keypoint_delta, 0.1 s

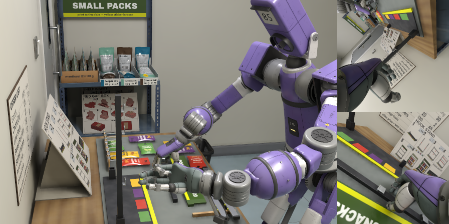R 7 729 1479, -1 100 2, -99 -1 -15, 26, tips 15 27 124, 23 67 126, 6 68 125, -10 40 67. L -43 505 966, -93 -11 -34, 35 -11 -93, 40, tips 15 -19 125, 24 -74 125, 7 -74 125, -10 -40 66. Base. Camera 757, 1 31 95, 100 -2 0

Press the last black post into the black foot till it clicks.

R500503500504500501496500499t501500500m500500500r500500500 L500500500502499497498500505t499500500i500500500m500500500r500500500 B500500500
